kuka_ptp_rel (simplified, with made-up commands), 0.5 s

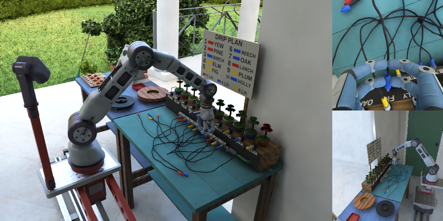R joints 108 37 89 -3 53 -87, 87 -583 142, -4 0 -100, 94 -33 -4, 0, tips 19 -7 131, 18 7 131, -18 11 129, -18 -11 130. Torso joints 408. Base. Camera -831 299 915, 73 -50 -46, -56 -83 0

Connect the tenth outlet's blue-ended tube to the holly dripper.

PTP_REL {A1 -3.50, A2 5.18, A3 -8.10, A4 2.74, A5 2.69, A6 -12.63}
